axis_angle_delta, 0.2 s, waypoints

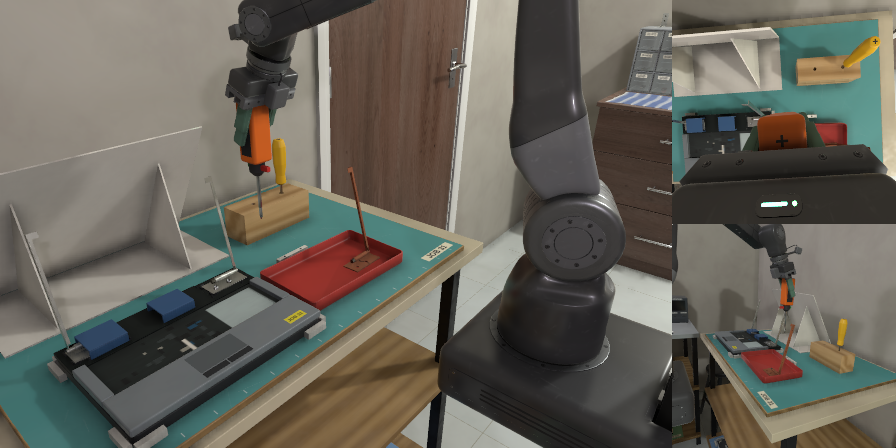R 572 113 1083, 38 1 -92, 2 -100 0, 42. Base. Camera -119 666 1325, 60 -67 -43, -75 -67 -1

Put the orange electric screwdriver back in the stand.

position: 3.3 -4.2 0.2; rotation: -0.45 -0.68 -0.58 0.9; gripper: 3.2
base: 0.0 0.0 0.0
